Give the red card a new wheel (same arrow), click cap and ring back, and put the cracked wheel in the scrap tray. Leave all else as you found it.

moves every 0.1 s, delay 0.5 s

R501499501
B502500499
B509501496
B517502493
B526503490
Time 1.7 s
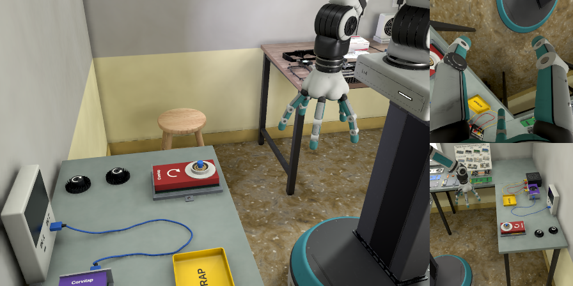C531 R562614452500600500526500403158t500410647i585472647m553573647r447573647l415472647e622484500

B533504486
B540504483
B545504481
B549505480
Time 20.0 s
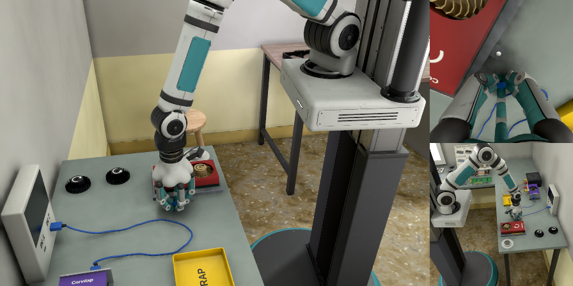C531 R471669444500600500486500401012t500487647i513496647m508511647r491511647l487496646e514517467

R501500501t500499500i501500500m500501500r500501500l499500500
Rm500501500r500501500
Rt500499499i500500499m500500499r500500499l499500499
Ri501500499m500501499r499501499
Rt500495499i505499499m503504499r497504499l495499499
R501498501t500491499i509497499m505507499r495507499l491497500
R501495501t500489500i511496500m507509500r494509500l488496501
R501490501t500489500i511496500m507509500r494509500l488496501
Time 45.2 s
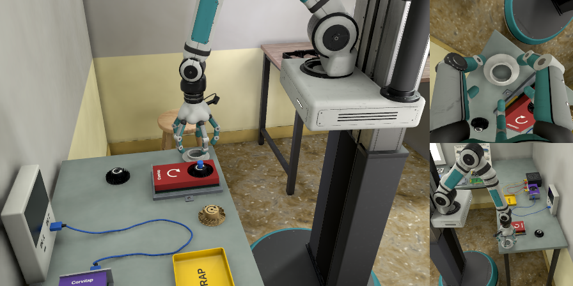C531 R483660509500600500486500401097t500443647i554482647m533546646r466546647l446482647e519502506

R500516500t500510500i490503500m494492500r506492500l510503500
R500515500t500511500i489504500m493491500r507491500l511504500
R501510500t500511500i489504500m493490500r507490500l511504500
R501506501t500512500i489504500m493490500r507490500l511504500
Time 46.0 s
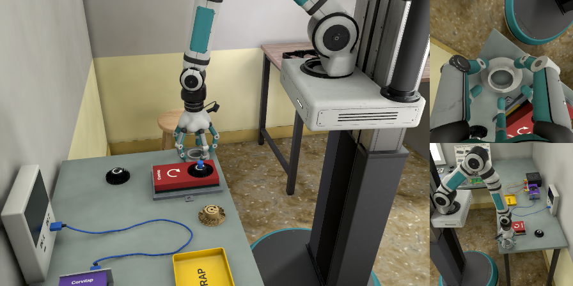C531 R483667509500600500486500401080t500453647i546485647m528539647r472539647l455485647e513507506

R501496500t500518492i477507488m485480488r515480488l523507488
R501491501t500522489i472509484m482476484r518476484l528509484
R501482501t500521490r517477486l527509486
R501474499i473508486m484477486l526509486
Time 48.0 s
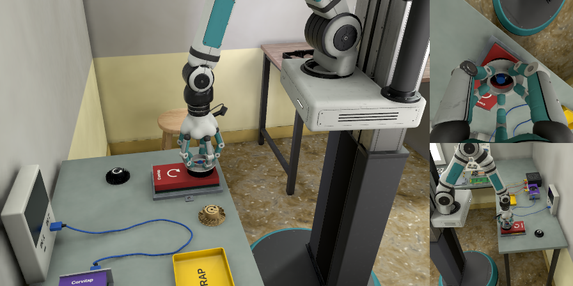C531 R487655475500600500486500401049t500468646i531491646m519527646r481526646l469490646e525499486

R501502502
R501504502
R501506502
R501507501i473506486r517478486
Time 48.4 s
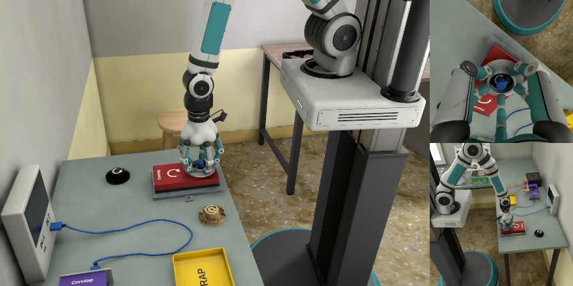C531 R487657475500600500486500401049t500468646i531491646m519527646r481526646l469490646e523500486

R501508501i473508486r517477486
R501511501
R501514501
R501516501
hold
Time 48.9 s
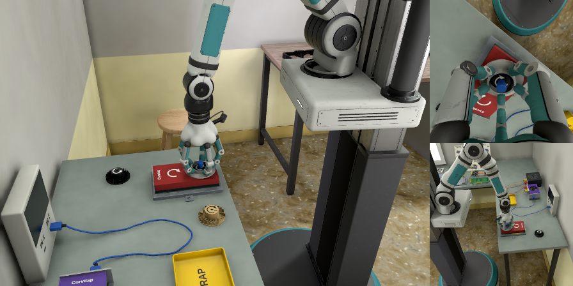C531 R487659476500600500486500401049t500468646i531491646m519527646r481526646l469490646e522501485

hold
R501512501
R501508501
R501504501
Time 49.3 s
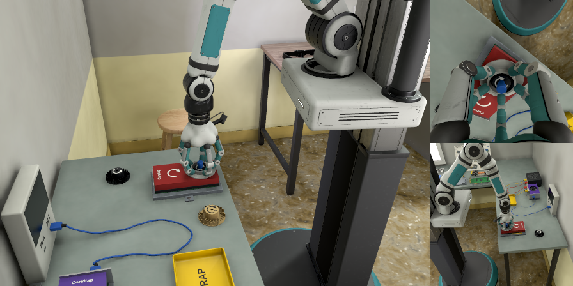C531 R487659476500600500486500401049t500468646i531491645m519527645r481526645l469490645e521501485

R501501501
hold
hold
R501500501t500515493i479506490m487482490r513483490l520507490
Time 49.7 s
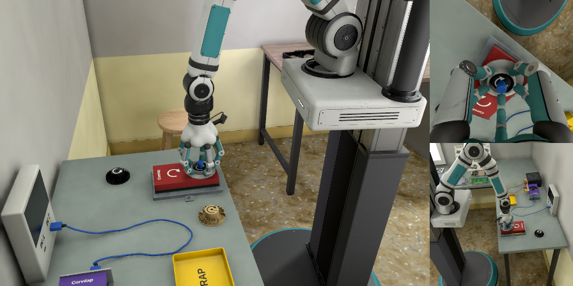C531 R487659475500600500486500401049t500468645i531491645m519527645r481526645l469490645e521502485

Rt500505498i492502497m495494497r505494497l507502497
Rt500499500i500500501m500500501r500500501l500500501
Ri501500500m500501500r500501500l499500500
hold
R501500501t500500499i501500499m500500499r500500499l500500499
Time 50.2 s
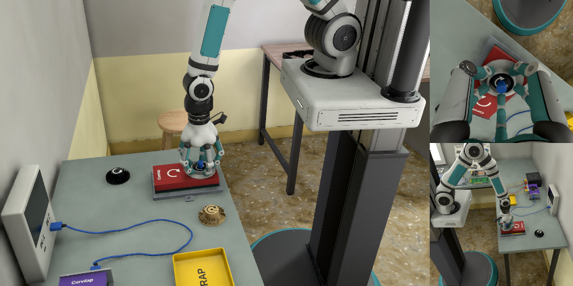C531 R487659475500600500486500401049t500468646i532490645m519527645r481526645l469490645e522501485

R501496501t500497500i503499500m502502500r499502500l498499500
R501491501t500492500i507498500m505506500r496506500l493498500
R501483501t500490501i509497501m506508501r494509501l490497501
R502478499i507497501r495507501
R504480485
R508484469t500499500m501501500
R510490457
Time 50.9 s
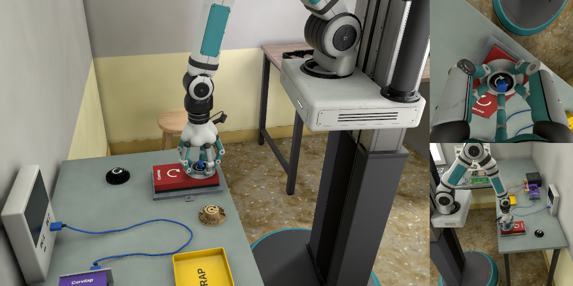C531 R487658475500600500486500401056t500464646i535489646m521529646r479529646l466489646e522501486

R512496451
R513501450
R512505451
R511513458
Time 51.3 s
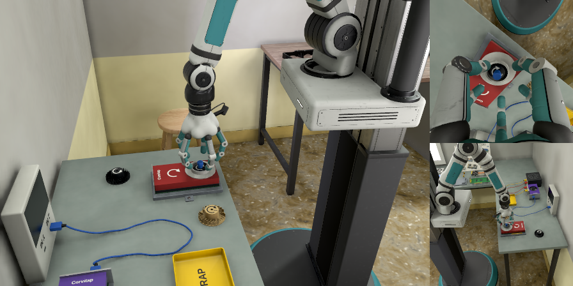C531 R489649469500600500486500401074t500455646i542486647m526536647r474536647l457486647e531495484

R509519466
R505518480
R502514492
R501508500
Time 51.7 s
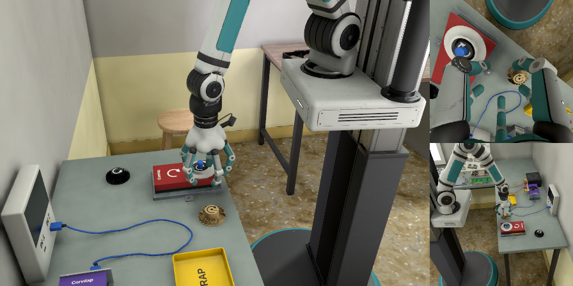C531 R493650447500600501486501401074t500455646i543486647m526536647r474536647l457486647e534497473

hold
R501499501
hold
R501500501t500501500i498500500m499499500r501498500l502501500
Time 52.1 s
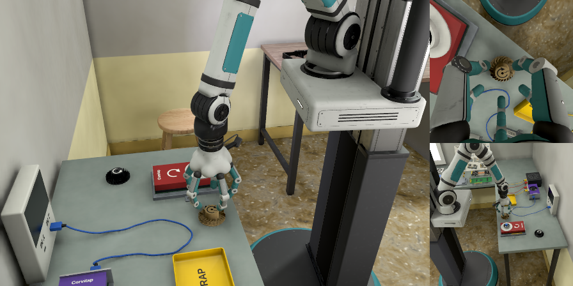C531 R495656436500600501486501401074t500455646i543486647m526536647r474536647l457486647e531502465

R501506501t500505500i495502500m497496500r503495500l505502500
R501513501t500508500i492503500m495493500r505493500l508503500
R501517500t500510500i490503500m494491500r507491500l510503500
R501515500t500511500i489504500m493491500r507491500l511503500
R501511501t500511500i488504500m493490500r507490500l512504500
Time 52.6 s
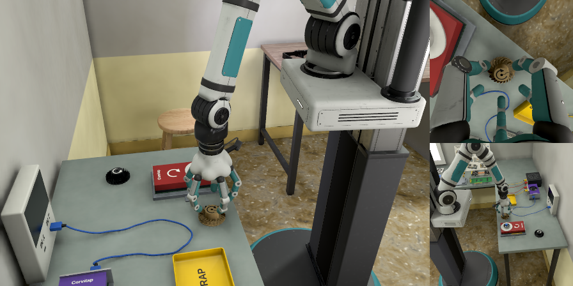C531 R496658436500600500486500401074t500455646i543486647m526536647r474536647l457486647e530503464

R501506501t500511500i488504500m493490500r507490500l512504500
Rt500511500i489503500m493490500r507491500l512504500
Rt500502499i495501498m497497498r503496498l504501498
Rt500505497i490503495m494493495r506492495l509503495
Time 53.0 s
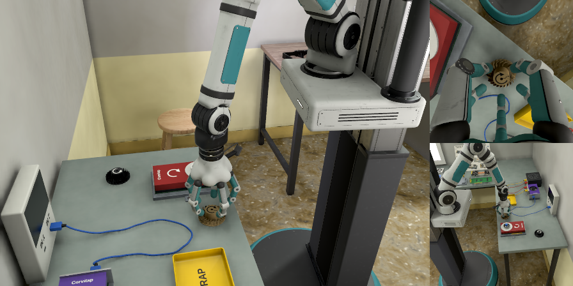C531 R496663436500600500486500401059t500463646i536489647m522530647r478530647l464489647e527507462

Rt500510494i483505490m491488491r510486490l516505490
R501496501t500512494i482506490m491487492r511485490l517505490
R501491501t500511495m491488493r510486491l517505491
R501484501m491489493
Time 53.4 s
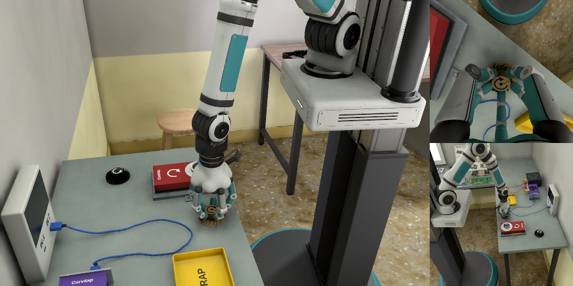C531 R496667436500600500486500401033t500476647i523493647m515520647r486520647l477493647e526509460

R501480500r510487492l516504492
R500475491
R499473479
R499478464
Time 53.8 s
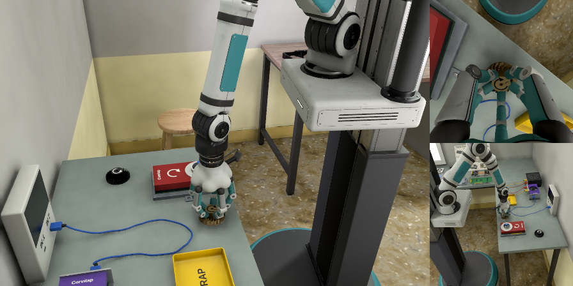C531 R496666436500600500486500401028t500477645i522493646m513517645r487518646l478493645e526508461

R498487453
R498494447
R497497446
R498499447
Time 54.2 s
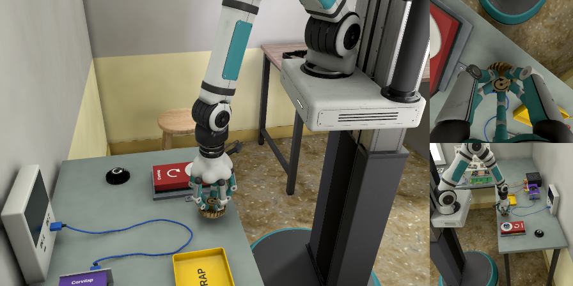C531 R496658434500600500486500401028t500477645i522493646m513517645r487518646l478493645e530504463

R498501448
R498505451
R498508458
R499510472
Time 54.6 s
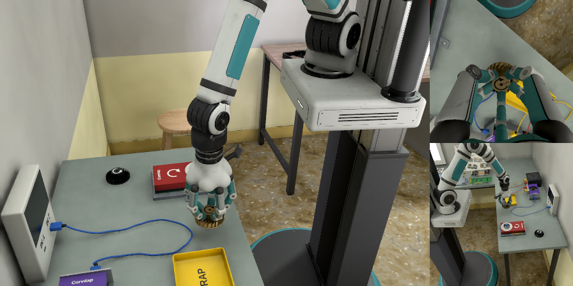C531 R494652415500600500486500401028t500477645i522493646m513517645r487518646l478493645e534505457

R500510487
R501506496i482504490l516503492
hold
hold
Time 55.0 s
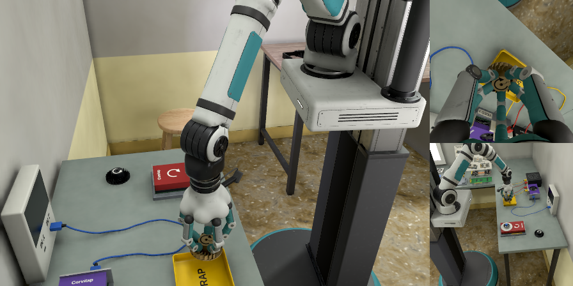C531 R492653390500600501486501401028t500477645i522493646m513517645r487518646l478493645e534517443

hold
R499507499
R499514497
R499518498
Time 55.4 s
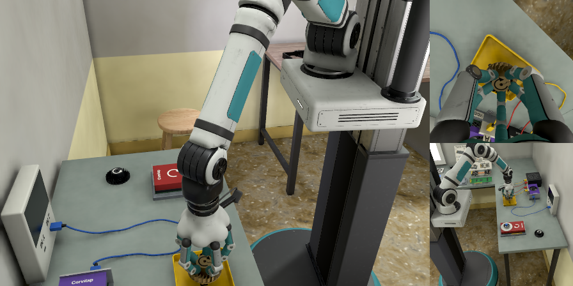C531 R492657384500600500486500401028t500477645i522493646m513517645r487518646l478493645e533520441

R500516499
R500511500
R501505500
R501502501m492490494r509487492l517502492
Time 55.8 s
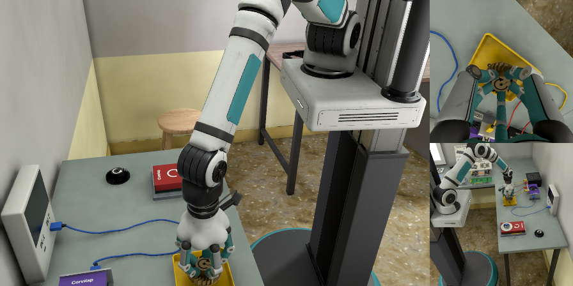C531 R491660383500600500486500401028t500477645i522493646m513517645r487518646l478493645e532523439

hold
hold
R501499501t500506497i491502495m496495497r505493496l509501496
R501498501t500501500i499500500m500499500r501500500l500501500
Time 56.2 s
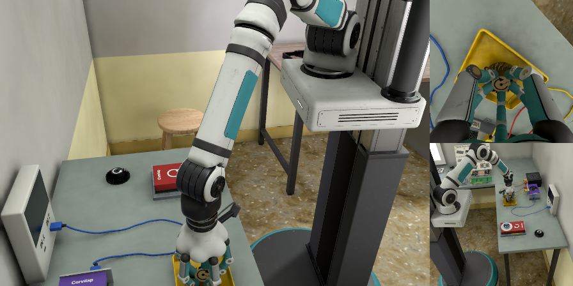C531 R491666382500600500486500401028t500477645i522493646m513517645r487518646l478493645e531527438

Rt500499500i501500500m501500500r500501500l499500500
Rm500501500
Rt500499499i500500499m500501499r500500499l500499499
R501498501t500499500i501500500r499501500l499499500
R501495501t500495500i505498500m503504500r497504500l495498500
R501490501t500490501i510496500m506508501r493510500l491497500
